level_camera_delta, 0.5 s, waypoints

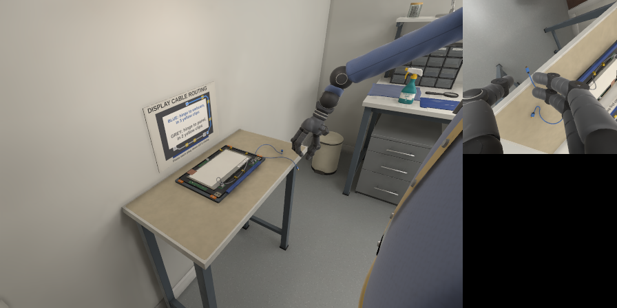R 279 586 934, -43 89 -15, -85 -46 -25, 36, tips 0 -62 177, 15 -4 167, -15 -4 167. Base. Camera 1468, -3 52 85, 100 5 0

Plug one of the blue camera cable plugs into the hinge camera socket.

R493506505508486474501t500500500i500500500m500500500 B500500500
